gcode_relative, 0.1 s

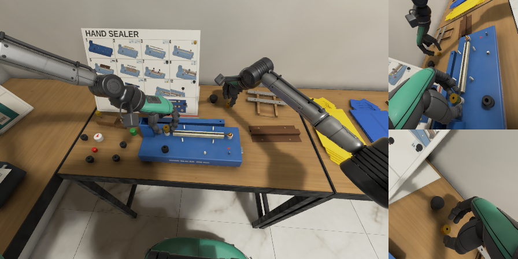R 667 -92 41, 1 0 -100, 96 26 1, 33, tips 15 23 124, 24 71 125, 6 71 125, -10 40 66, -21 39 59. L 476 129 78, 0 0 -100, -55 83 0, 26, tips 15 -26 124, 24 -67 126, 6 -67 125, -10 -40 65, -21 -39 59. Base. Head 4 43. Camera 151 7 495, 61 6 -79, 8 -100 -1

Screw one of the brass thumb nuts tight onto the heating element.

T1 G91 G1 X0.0 Y0.0 Z0.0 A0.0 B0.0 C0.0 S33.3
T2 G91 G1 X0.0 Y0.0 Z0.0 A0.0 B0.0 C0.0 S25.9
